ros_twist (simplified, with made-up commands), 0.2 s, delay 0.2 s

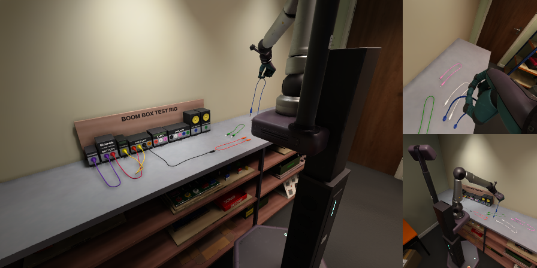R 456 -300 377, 34 1 -94, 2 -100 0, 0, tips 18 37 107, 21 50 108, 6 45 63, -10 43 56, -22 42 51. Base. Camera -318 733 515, 76 -53 -38, -58 -81 -3

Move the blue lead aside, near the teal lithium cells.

twist: {linear: {x: 0.002, y: -0.001, z: 0.001}, angular: {x: 0.00, y: 0.00, z: 0.00}}
gripper: {position: 0.000}
thumb: {thumb_x: 0.000, thumb_y: 0.000, thumb_z: 0.000}
index: {index_x: 0.000, index_y: 0.000, index_z: 0.000}
middle: {middle_x: 0.000, middle_y: 0.000, middle_z: 0.000}
ring: {ring_x: 0.000, ring_y: 0.000, ring_z: 0.000}
little: {little_x: 0.000, little_y: 0.000, little_z: 0.000}
cmd_vel: {linear: {x: -0.005, y: -0.298}, angular: {z: 0.01}}
